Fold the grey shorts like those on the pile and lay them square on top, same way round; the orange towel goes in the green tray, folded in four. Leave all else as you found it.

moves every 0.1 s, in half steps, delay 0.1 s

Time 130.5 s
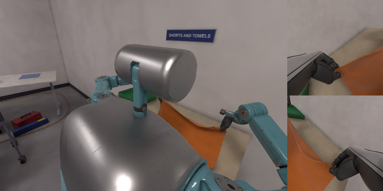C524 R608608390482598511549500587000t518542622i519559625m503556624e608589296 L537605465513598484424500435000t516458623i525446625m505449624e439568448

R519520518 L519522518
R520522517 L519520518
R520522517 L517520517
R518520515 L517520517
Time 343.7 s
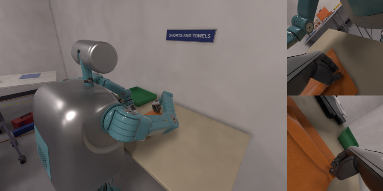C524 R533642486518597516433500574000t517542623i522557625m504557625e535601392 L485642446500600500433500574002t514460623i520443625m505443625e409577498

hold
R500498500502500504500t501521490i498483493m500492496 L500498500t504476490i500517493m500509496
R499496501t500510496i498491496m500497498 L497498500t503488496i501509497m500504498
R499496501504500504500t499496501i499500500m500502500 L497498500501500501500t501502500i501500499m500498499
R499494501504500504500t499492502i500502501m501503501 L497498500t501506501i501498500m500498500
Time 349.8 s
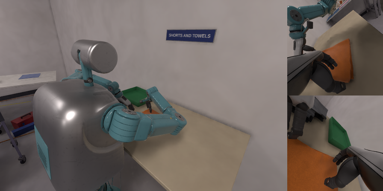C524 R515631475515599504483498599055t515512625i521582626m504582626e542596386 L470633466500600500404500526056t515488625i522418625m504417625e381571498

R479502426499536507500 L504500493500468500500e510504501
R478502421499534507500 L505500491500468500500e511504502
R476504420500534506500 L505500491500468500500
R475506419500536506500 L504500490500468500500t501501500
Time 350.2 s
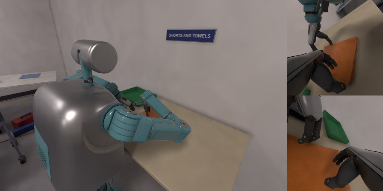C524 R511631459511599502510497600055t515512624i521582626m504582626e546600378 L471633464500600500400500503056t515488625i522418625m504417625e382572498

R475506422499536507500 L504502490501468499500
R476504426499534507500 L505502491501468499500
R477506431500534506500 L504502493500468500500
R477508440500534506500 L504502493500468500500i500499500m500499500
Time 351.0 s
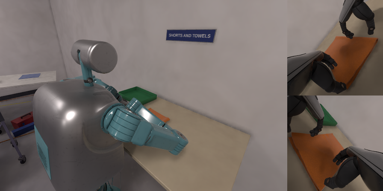C524 R501633431501600500558499582055t515512624i521582626m504582626e542612370 L473634461500600500410500457057t515489625i522417625m504417625e393578498

R493508487499518501500e522450526 L500506497
R496510493499506501500e512474511 L500510500501496501500
R497512494e507488501 L499512501
R497516494e506492500 L500514500500500500500
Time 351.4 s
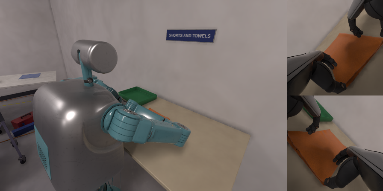C524 R500635429500600500566500575055t515512624i521582626m504582626e545603375 L473636461500600501414500449057t515489625i522417625m504417625e397580498

R496516496 L500516500
R497516497 L500516500
R499516499 L500514500
R500516500 L500514500
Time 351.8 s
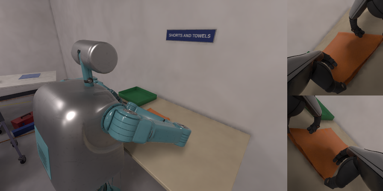C524 R499639428500600500566500575055t515512624i521582626m504582626e546603374 L473639461500600500414500449057t515489625i522417625m504417625e397582498

hold
L500504500
hold
hold
hold
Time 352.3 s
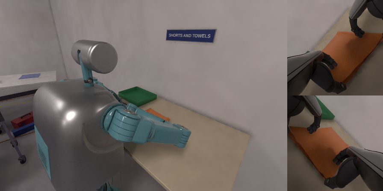C524 R499640428500600500566500575055t515512624i521582626m504582626e546604374 L473640461500600500414500449057t515489625i522417625m504417625e397584498

hold
hold
L500498497
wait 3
R500508500503500497500t500499500i500501500m500501500 L501508501501500499500t500502500i500499500m500499500
R499516499504500496500t500498500 L501516501503500494500t500503500i500498500m500498500
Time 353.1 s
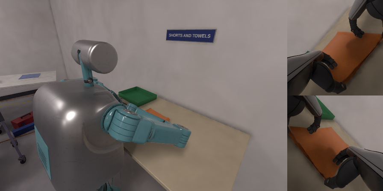C524 R499640428500600500566500575055t515512624i521582626m504582626e546604374 L473640461500600500414500449057t515489625i522417625m504417625e397584498

R499520499504502496500 L500520503503500494500
R499518499504502496500t500499500i500501500 L500518503503500494500
R500510500 L501512501
L500504500
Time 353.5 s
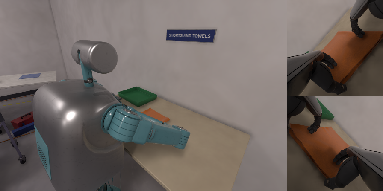C524 R499644428503600503566496575057t515510625i521583626m504583626e545606373 L473644461504600502414504449061t515492625i522415625m504415625e396587497

hold
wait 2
R500504500 L500504500
R500506500 L500506500
R500506500 L500508500
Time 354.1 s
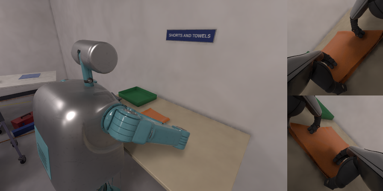C524 R499644428503600503566495575058t515510625i521583626m504583626e545606373 L473645461504600503414505449062t515492625i522415625m504415625e395587497

R500506500 L500508500
L500510500
R501504501 L500510500i499499500
R501504501m500501500
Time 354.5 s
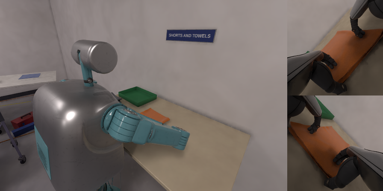C524 R499645428504600504566495575058t515510625i521583626m504583625e545607372 L473646461505600503414506449061t515492625i522415625m504415625e395588496

R500504500
R500504500500500500500m501501500
Rm501501500 Lm500499501
hold
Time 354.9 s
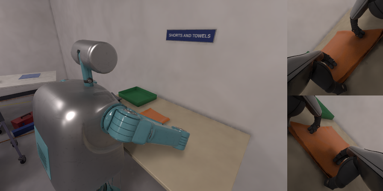C524 R499646428504600504566495575058t515510625i521583626m504583625e544607372 L473646461505600503414506449062t515492625i521415625m504415625e395588496

hold
Rt500505500i500495500m500496500 Lt500495499i500505500m500505500
Rt501508500m500498500 Lt500495500
Rt500502500i500498500 Li500505500
Rt500503500i500497500m500499500 Lt500499500i500501500m500501500
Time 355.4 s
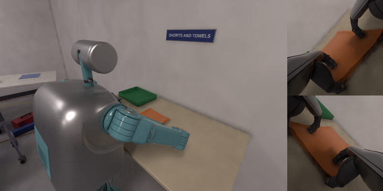C524 R499646428504600504566494575051t515515625i521580626m505581625e545607372 L473646462505600503414506449056t515488624i521418625m504418625e395588496

Rt500511499i500491499m500495500 Lt501489499i500507500m500503500
R500504500t501514498i499489499m500494500 Lt501478496i500514498m500507499
Rt501513498i499490499m500494500 Lt502471494i500520497m501510499
R499506499t500506499i500493499m500495500 Lt501480495m501510499
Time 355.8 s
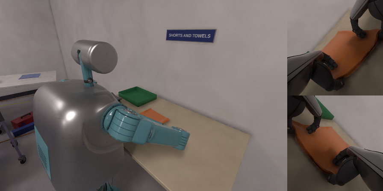C524 R499646428504600504566494575035t516525623i521574625m505577625e545607372 L473646462505600503414506449036t516474623i521425625m504422624e395588496

Rt500501500i500496500m500496500 Lt500494499i500509499
Rt499498501i500498500 Lt499503502i500503500m500504501
Rt499497501m500498500 L497508500t499508503i500500501
Rm500498500 Lt499507503
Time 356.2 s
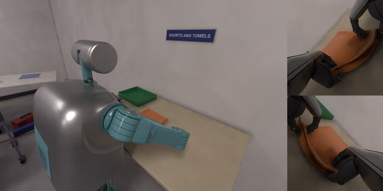C524 R499646428504600504566494575029t516528623i521570625m505573625e544607372 L473646461505600503414506449016t516464621i521435623m505430623e395588496

Rt500498500 L497510500t499506502i500499501
Rt500498500 Lt500504501i500498501m500500501
Ri500500501 Lt500503501
Rt500497501i500501501m500500501 L497508500t500505501i500496501m500498501
Rt500496501i500502501m500501501 Lt500508501i500493501m500497501
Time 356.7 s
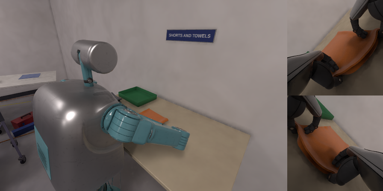C524 R499646428504600504566494575031t515525624i521570625m505572624e544607372 L473646461505600503414506449023t515471623i521434624m505431624e395588496

Ri500503500 Lt500508501i500493501m500496501
Li500492501
Ri500503500 Li500493501
Rt500499500i500503500m499501500 Lt500501500i500493501m499497502
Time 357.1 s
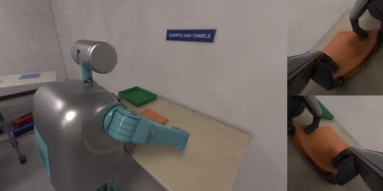C524 R499646428504600504566494575036t515521625i521572625m505573625e544607372 L473646461505600503414506449035t515479624i521430625m505428624e395588496

Ri500503500 Li500494501m499497502
Rt500504499i500497500m500496500 L500508503t500495500i500502501m500503501
Rt501512498i500494499m500497500
Rt502522495i500487498m500494499 Li500504501m500504501
Rt503528491i499482495m500491497 Lt500489498i500506499m500503500
